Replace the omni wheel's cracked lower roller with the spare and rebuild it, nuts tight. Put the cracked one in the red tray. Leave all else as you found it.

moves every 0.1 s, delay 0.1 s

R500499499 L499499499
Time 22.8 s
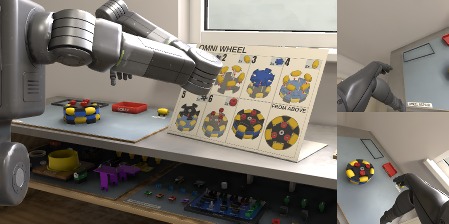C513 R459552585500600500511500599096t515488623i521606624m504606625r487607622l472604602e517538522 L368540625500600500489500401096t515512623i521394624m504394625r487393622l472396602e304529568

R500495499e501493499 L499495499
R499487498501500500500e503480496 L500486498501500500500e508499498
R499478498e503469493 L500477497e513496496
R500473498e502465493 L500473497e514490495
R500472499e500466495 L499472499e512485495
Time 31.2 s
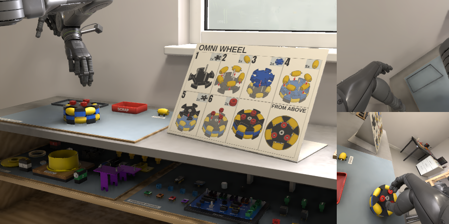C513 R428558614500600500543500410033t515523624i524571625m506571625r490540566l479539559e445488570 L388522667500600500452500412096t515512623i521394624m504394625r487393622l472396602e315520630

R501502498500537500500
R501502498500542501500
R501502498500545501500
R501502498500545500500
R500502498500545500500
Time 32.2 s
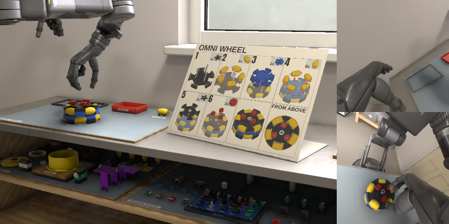C513 R429562614501600500410501456033t515523624i524571625m506571625r490540566l479539559e463496558 L389521667500600500452500412096t515512623i521394624m504394625r487393622l472396602e315520630

R500502499501545501500
R500502499500545500500e523490467
R499502498501545500500
R500502498501544500500
R499501498501540500500
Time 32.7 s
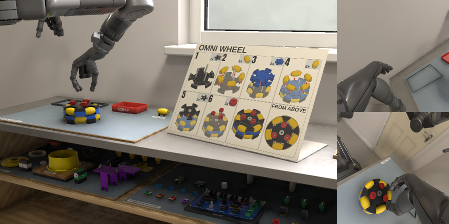C513 R429564614500600499407501536033t515523624i524571625m506571625r490540566l479539559e476492541 L389522667500600500452500412096t515512623i521394624m504394625r487393622l472396602e315520630

R499501499501534500500
R499500499501524500500
R499500499500514500500
R499500499500507500500
hold
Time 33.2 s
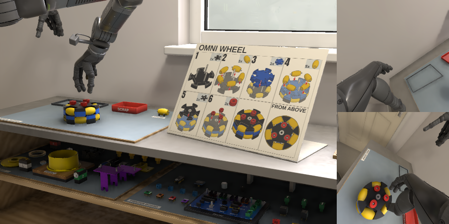C513 R429564614500600500432500574033t515523624i524571625m506571625r490540566l479539559e477481536 L389522667500600500452500412096t515512623i521394624m504394625r487393622l472396602e315520630

hold
R500499499500500500500
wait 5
R498499500
hold
hold
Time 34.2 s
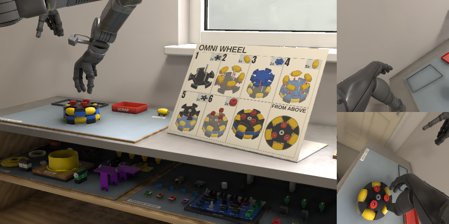C513 R429565614500600500433500574033t515523624i524571625m506571625r490540566l479539559e477480536 L389522667500600500452500412096t515512623i521394624m504394625r487393622l472396602e315520630

R500498499
hold
R500499499
R500504499
R500508500
R500514500
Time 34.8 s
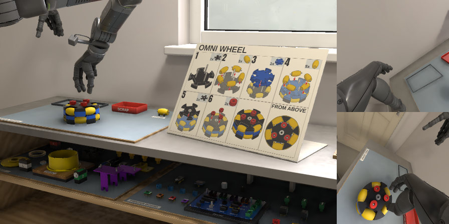C513 R429565614500600500433500575033t515523624i524571625m506571625r490540566l479539559e477480536 L389521667500600500452500412096t515512623i521394624m504394625r487393622l472396602e315520630

R500516500
R500514499
R500506499
R500502499
hold
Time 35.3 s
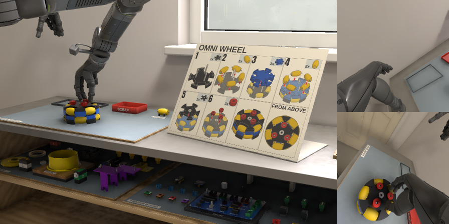C513 R429572614500600500433500574033t515523624i524571625m506571625r490540566l479539559e477484538 L389522667500600500452500412096t515512623i521394624m504394625r487393622l472396602e315520630

hold
hold
Rt500505500i500495500m500495500
R499498499500499500500t500510500
Rt500504500i500494500m500495500
R499499499500499500500t500504500i500494500m500495500
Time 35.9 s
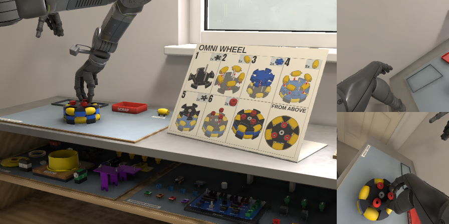C513 R429572614500600500433500574022t515529624i524566626m506566625r490540566l479539559e477484538 L389522667500600500452500412096t515512623i521394624m504394625r487393622l472396602e315520630

R499499499500498500500t500499500i500499500m500499500
R499499499500498500500t500505499i500498499m500498499r500500499
R500499499500497500500t500501500i500498500m500497500
R500499499501494500500t500501500i500498500m500499500
R499499499501487500500t500506498i499497499m500497499r500500499l500500499
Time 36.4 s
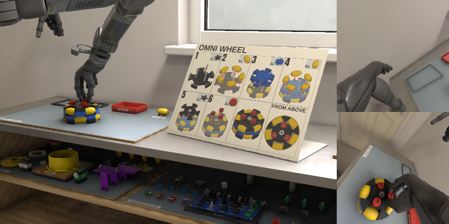C513 R429572614500600500429500571016t515531624i524562625m506563625r490540566l479539559e477486537 L389522667500600500452500412096t515512623i521394624m504394625r487393622l472396602e315520630

R500499499500479500500t501512496i499495498m500495497r500500497l500500497
R500499500499468500500t501513496i499494498m500494497
R500499500500459500500i499494498r500500497l501501497
R500499500500452500500t499510497i499493498m500494498r500500497
R499499500500447500500l501501498
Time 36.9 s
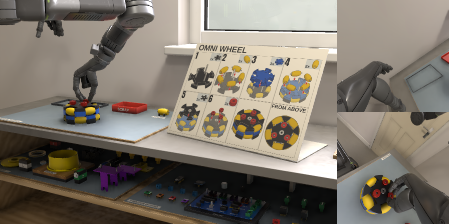C513 R429572614500600500403500525013t517534623i523561625m506562625r490540562l479540556e476497540 L389522667500600500452500412096t515512623i521394624m504394625r487393622l472396602e315520630

R499499500500445500500r500500497l500500498
R499499500500444500500
R499499499500444499500i499494498r500501497l500500498
R499499499500445499500
R499499500500445499500
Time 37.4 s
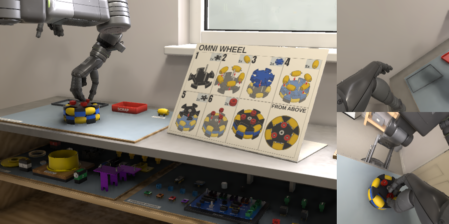C513 R429572614499600500427500432013t516533623i523560625m506561625r490541558l479540553e460503560 L389522667500600500452500412096t515512623i521394624m504394625r487393622l472396602e315520630

R499499500500445499500r500501499l500501499e465493524
R499499499501444498500
R499499499501444498500
R499499499500443499500t498511497r499501499l500501499
R499499499500444499500
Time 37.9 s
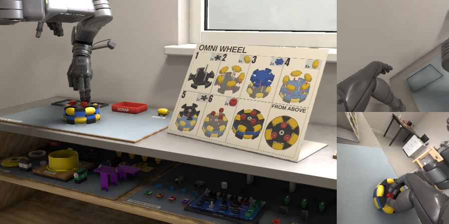C513 R429572614499600500518500402013t516533624i524560625m506561625r490542557l478541551e445499570 L388522667500600500452500412096t515512623i521394624m504394625r487393622l472396602e315520630

R499500499500444499500
R499499499501444499500
R500499498501444499500e509477494
R500500498500444500500
R500500498500445500500e521487485
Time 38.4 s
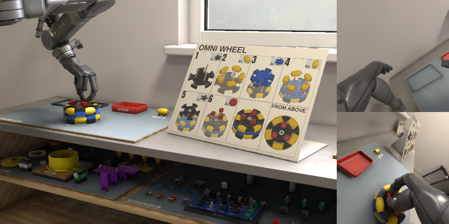C513 R429572614500600500593500463013t516533624i524561625m506561625r490542556l478542551e447490569 L388522667500600500452500412096t515512623i521394624m504394625r487393622l472396602e315520630

R500500498500444500500e531500478
R500500498501444500500
R500500498501444500500
R500500498501444500500
R500500498501445501500
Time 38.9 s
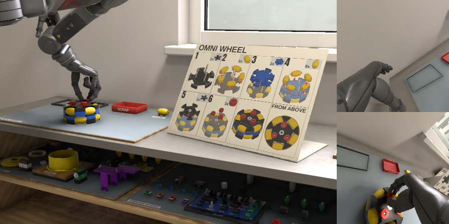C513 R429572614501600499581500559013t516533624i524560625m506562625r490542556l478542551e460485559 L388522667500600500452500412096t515512623i521394624m504394625r487393622l472396602e315520630

R500500498500448501500e530496464
R501500498500453501500e528504464
R501500499501462501500e523511469
R501500499502471501500
R500500499501484500500e507504490
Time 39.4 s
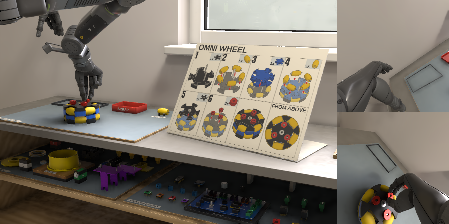C513 R429572614500600499514501599013t515533624i523560625m506561625r490542556l478542551e474484542 L389521667500600500452500412096t515512623i521394624m504394625r487393622l472396602e315519630

R500500499501494500500
hold
hold
Rt499509497i500497499m500496498r500501500
R500500499500501500500t499503500i500499500m500499500r500501500
R500500499500502500500t500499500i500501500m500501500r500499500
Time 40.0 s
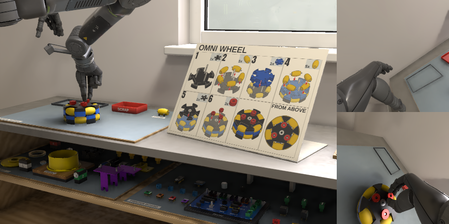C513 R429572614500600500504500600013t516532624i524560625m506561625r490542556l478542551e476485539 L389521667500600500452500412096t515512623i521394624m504394625r487393622l472396602e315520630

R500499499500502501500t500499500i500501500m500501500r500499500
R500499499500504501500t500499500i500502500m500502500
R500499498500507500500t500498500i500503500m500503500
R499498498500514500500t499495500i500506500m500506500r500500501l500499501
R498498499500522500500t499494500i500506500m500506500r500498503l501497503
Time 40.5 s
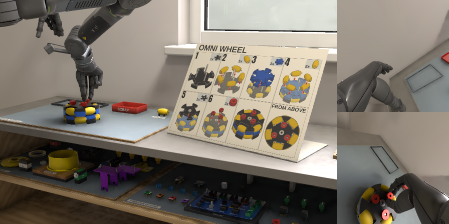C513 R429572614500600500511500599018t516530624i524563625m506564625r490542556l478542551e476485540 L389522667500600500452500412096t515512623i521394624m504394625r487393622l472396602e315520630

R498498499500532500500i500505500r500499506l500499504
R498498499500540500500r500499504l501498504e483507526
R499498499500548500500l501499505
R499498500500552499500r500500502
R498499499500555499500r500500502
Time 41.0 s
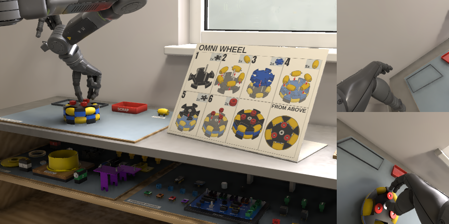C513 R429571614499600500567501574030t515524624i524569625m506570625r490540561l479539556e469489550 L389521667500600500452500412096t515512623i521394624m504394625r487393622l472396602e315520630

R499499500500555499500r500500502l500500502
R499499500500556500500r500500502
R499499499499555500500r500500502e472515522
R499499499499555500500r500500502e471500521
R500499499500555500500e474494518
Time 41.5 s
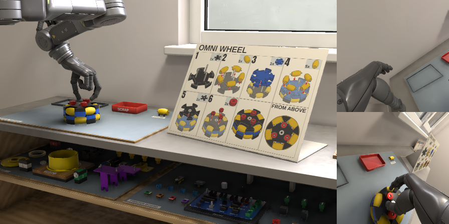C513 R429571614500600500599500483031t515524624i524569625m506570625r490540565l478539560e455498564 L388522667500600500452500412096t515512623i521394624m504394625r487393622l472396602e315520630

R501498500500554499500e478497514
R501498500500555500500
R500498500501555500500
R501500498500555500500
R501500498500555500500
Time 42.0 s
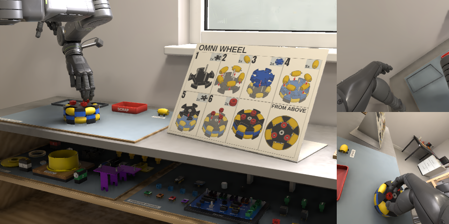C513 R429571615500600500538500408031t515524624i524569625m506570625r490540566l478539560e445500570 L388522667500600500452500412096t515512623i521394624m504394625r487393622l472396602e315520630

R501500498500555501500
R501499499501555501500
R502499499501554500500
R502500498500555500500e534502474
R501500498500555500500
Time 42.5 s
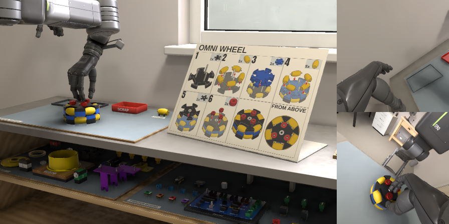C513 R429571615500600500443500418031t515524624i524569625m506570625r490540566l478539560e454506564 L388522667500600500452500412096t515512623i521394624m504394625r487393622l472396602e315520630

R501500498501555500500
R500500498501555500500
R500500498501554500500
R499499498501554500500
R499499498502551500500
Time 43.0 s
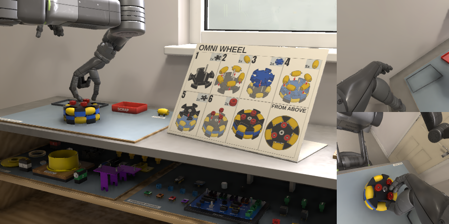C513 R429572614501600499400501504031t515524624i524569625m506570625r490540566l478539560e473505545 L389521667500600500452500412096t515512623i521394624m504394625r487393622l472396602e315520630

R498500498502545500500
R498500499501536500500
R498499499501528500500
R498499499501515500500
hold
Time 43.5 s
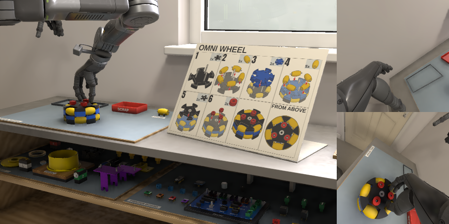C513 R429572614501600500430501571031t515524624i524569625m506570625r490540566l478539560e480496534 L389522667500600500452500412096t515512623i521394624m504394625r487393622l472396602e315520630

R500499499500501500500
R500499499
hold
Rt500503500i500499500m500498500
R499499499500499500500t500505500i500493500m500496500
Rt500505500i500492500
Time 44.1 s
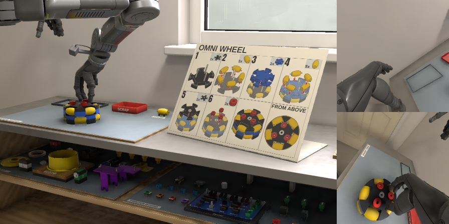C513 R429572614500600500434500575030t515524624i524569625m506569625r490540566l478539560e480495534 L389522667500600500452500412096t515512623i521394624m504394625r487393622l472396602e315520630

R499499500500499500500t500504500i500496500m500496500
R499499500500499500500t500504500i500497500m500496500
R499499499500498500500t500504500m500496500
R500499499500497500500t500502499i499500500m500501500
R500499500500497500500t500506498i499498499m500499499r500500498l500500498
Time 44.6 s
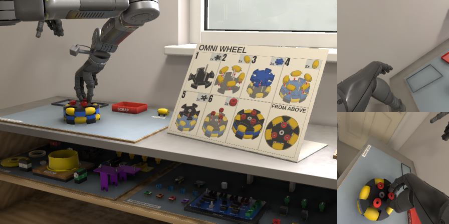C513 R429572614500600500432500573017t515530625i524562625m506563625r490540566l478539560e480495534 L389522667500600500452500412096t515512623i521394624m504394625r487393622l472396602e315520630

R499499500500495500500t500508497i499497499m500497498r500500497l501500497
R499498500501487500500t500505498m500498499r500500497
R499498500501478500500t500506498r500500497l501501497
R500499500500468500500t500508498i500496499m500498499r500500497
R500498500500460500500t500509498m500497499r500500497l501501498
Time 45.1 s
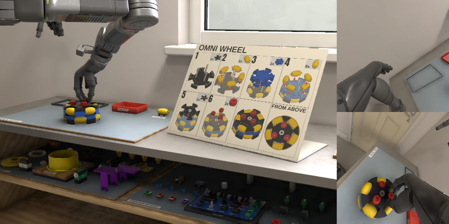C513 R429572614500600500419500558015t516532623i523561625m506563624r490540562l479539556e479500535 L389522667500600500452500412096t515512623i521394624m504394625r487393622l472396602e315520630

R499498500500452500500t499510497i499495498m500496499r500500497l500500498
R499499500500446500500t499510497i499494498l500500498
R499499500500445500500t499511497i499493498m499495498r500501497l500500498
R499498500500445499500l500501498
R499498500500444499500
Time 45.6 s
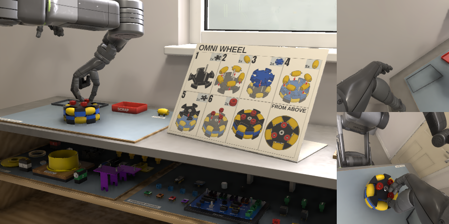C513 R429572614499600501403500476014t516533623i524561625m506562624r490540558l479540553e468507551 L389522667500600500452500412096t515512623i521394624m504394625r487393622l472396602e315520630

R498499500499444499500r500501499l500501499
R498499499499445499500
R498498499500445499500
R499498499500444499500m500496499r499502499
R499498499500444498500e481486513
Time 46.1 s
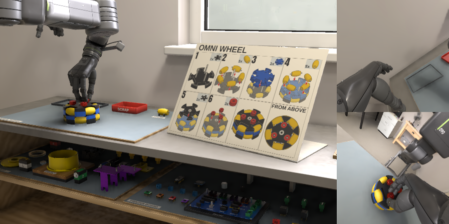C513 R429572614499600501468500405014t516532624i524561625m506562624r490542556l478541551e450505567 L389522667500600500452500412096t515512623i521394624m504394625r487393622l472396602e315520630

R499499499500444498500
R499499498500443499500
R499499498500444499500
R500499498500444499500
R500499498500444499500
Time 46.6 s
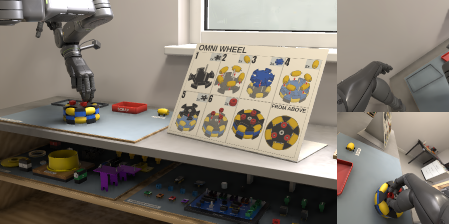C513 R429572615499600500563500423014t516532624i524561625m506562624r490543556l478541551e446498570 L388522667500600500452500412096t515512623i521394624m504394625r487393622l472396602e315520630

R500499498500444500500
R501499498500444500500
R501499497500444500500e524485481
R501499497501445500500t498511496l500501500e530491475
R501499498501444500500
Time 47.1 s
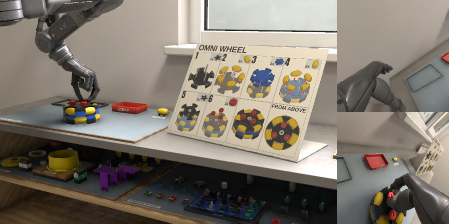C513 R428572614500600499599500512014t516532624i524561625m506562624r490543556l478541551e455488564 L388522667500600500452500412096t515512623i521394624m504394625r487393622l472396602e315520630

R501499498501444500500
R501499498501445500500
R502499498501449500500
R502499498501453500500e525499466
R502499499501463500500e521505471
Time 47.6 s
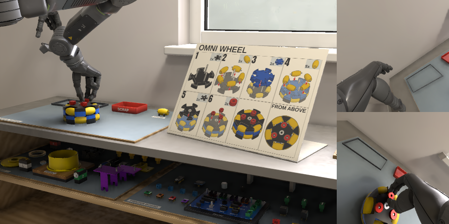C513 R428572614500600500545500589014t515532624i524560625m506562624r490543556l478542551e470483548 L388522667500600500452500412096t515512623i521394624m504394625r487393622l472396602e315520630

R502499499501472500500e515509479
R501499499500484500500
hold
hold
hold
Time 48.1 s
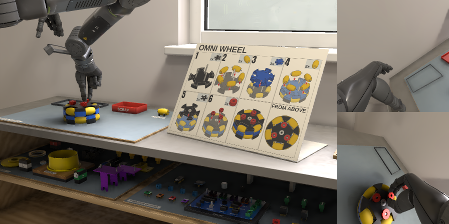C513 R429572614501600500504500600014t515532623i524560625m506562624r490543556l478542551e476485540 L389522667500600500452500412096t515512623i521394624m504394625r487393622l472396602e315520630

Rt500508498i499496499
R501499499500501501500t500503500i500499500m500499500
R501499499500502500500t500499500i500501500m500501500
R501499499500503500500t500499500i500501500
R501498499501505500500t499498500i500502500m500502500
R500498499501508500500t499498500i500502500m500503500
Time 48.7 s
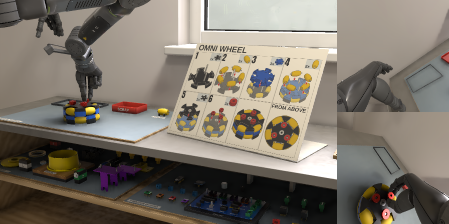C513 R429572614500600500506500600017t515530624i524562625m506563625r490543556l478542551e476485540 L389522667500600500452500412096t515512623i521394624m504394625r487393622l472396602e315520630

R500498499500514500500t500495500i500506500m500505500r500499501l500499501
R499498499500522500500i500506500m500505500r500499502l501498504
R498498499500531500500r500498506l500499503
R498498499500540500500t500498500r500499504l501498505
R498498499500548500500r501497504l500500503
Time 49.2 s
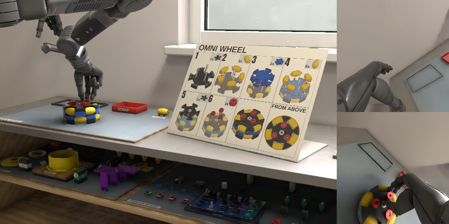C513 R429572614500600500538500592028t515525624i524569625m506569625r490542559l478541554e474488544 L389522667500600500452500412096t515512623i521394624m504394625r487393622l472396602e315520630

R498498499500553500500i500501500r501498504l500500503
R499499500499555499500r500499503l501500502
R499499500499556499500r500501503l501499502
R499499499500556500500
R499499499500555500500e471510522
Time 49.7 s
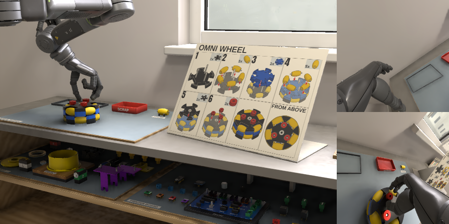C513 R429571614500600500597500523030t515524624i524570625m506569625r490540565l479540559e460496560 L388522667500600500452500412096t515512623i521394624m504394625r487393622l472396602e315520630

R500499499499555500500l500500501e470499521
R500499500499554500500e472492519
R500499500500555500500e478499514
R500498500500555500500
R501498499500555500500e491507505
